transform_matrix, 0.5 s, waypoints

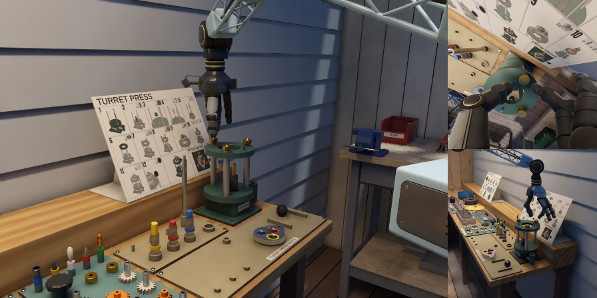R 963 48 264, 4 -3 -100, 80 -59 5, 35, tips 0 -30 176, 30 107 170, 0 28 178, -30 106 170. Camera -99 604 488, 85 -47 -24, -48 -88 2
matrix: 0.593 0.804 0.040 0.963 0.805 -0.593 -0.030 0.048 0.000 0.051 -0.999 0.264; gripper: 0.035; thumb: 0.000 -0.030 0.176; index: 0.030 0.107 0.170; middle: 0.000 0.028 0.178; ring: -0.030 0.106 0.170

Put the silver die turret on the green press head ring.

matrix: 0.082 0.993 0.080 0.813 0.997 -0.082 -0.004 0.035 0.003 0.080 -0.997 0.281; gripper: 0.038; thumb: 0.000 -0.031 0.175; index: 0.030 0.124 0.158; middle: 0.000 0.030 0.178; ring: -0.030 0.125 0.157
